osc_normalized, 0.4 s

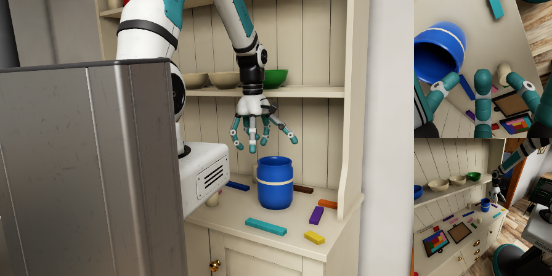R 518 -33 237, 0 0 -100, 2 100 0, 100, tips 0 -119 127, 112 -37 129, 24 33 147, 8 -11 116, -39 -13 147. Base. Camera -400 -358 489, 86 45 -23, 45 -89 -6

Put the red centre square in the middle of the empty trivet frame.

[0.104, 0.131, -0.020, -0.016, 0.017, -0.529, -0.32, 0.000, 0.000, 0.000, 0.000, 0.000, 0.000, 0.000, 0.000, 0.000, 0.017, -0.018, -0.080, 0.000, 0.000, 0.000, 0.000, 0.000, 0.000]
